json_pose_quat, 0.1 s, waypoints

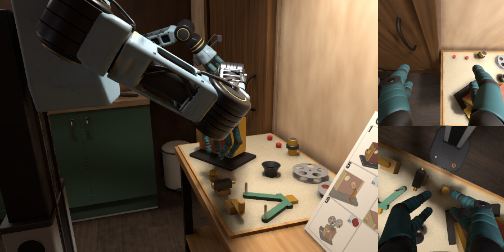R 391 39 105, -17 -4 -98, -42 91 3, 33, tips 19 -25 131, 19 25 131, -19 25 131, -19 -25 131. L 522 381 269, 64 0 -77, 0 -100 0, 112, tips 19 66 131, 19 -66 131, -19 -66 131, -19 66 131. Base. Camera 122 -761 456, 21 93 -31, 97 -23 -5
{"right": {"position": [0.391, 0.039, 0.105], "rotation": [0.088, 0.213, -0.973, 0.003], "gripper": 0.033, "thumb": [0.019, -0.025, 0.131], "index": [0.019, 0.025, 0.131], "middle": [-0.019, 0.025, 0.131], "ring": [-0.019, -0.025, 0.131]}, "left": {"position": [0.522, 0.381, 0.269], "rotation": [0.001, 0.940, 0.001, 0.340], "gripper": 0.112, "thumb": [0.019, 0.066, 0.131], "index": [0.019, -0.066, 0.131], "middle": [-0.019, -0.066, 0.131], "ring": [-0.019, 0.066, 0.131]}, "base": [0.000, 0.000, 0.000]}

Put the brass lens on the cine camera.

{"right": {"position": [0.389, 0.057, 0.079], "rotation": [0.086, 0.271, -0.958, 0.025], "gripper": 0.034, "index": [0.019, 0.025, 0.132], "middle": [-0.019, 0.025, 0.132], "ring": [-0.019, -0.025, 0.132]}, "left": {"position": [0.522, 0.380, 0.269], "rotation": [0.001, 0.940, -0.006, 0.341]}}
